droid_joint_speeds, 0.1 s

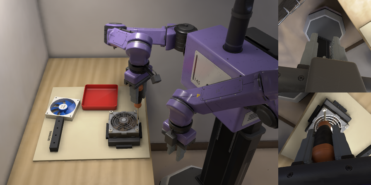R joints 89 34 113 118 -24 -143 -150, 382 -79 246, 0 0 -100, 93 36 0, 30. L joints 161 29 30 130 -25 -65 84, 370 157 183, 0 0 -100, 24 -97 0, 27. Torso joints 759. Camera 783 638 948, -38 -67 -64, -88 48 2

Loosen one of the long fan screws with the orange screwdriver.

[0.02, 0.01, 0.00, 0.00, 0.02, 0.00, 0.00, 0.78, 0.00, 0.00, 0.00, 0.00, 0.00, 0.00, 0.00, 0.72, 0.000]
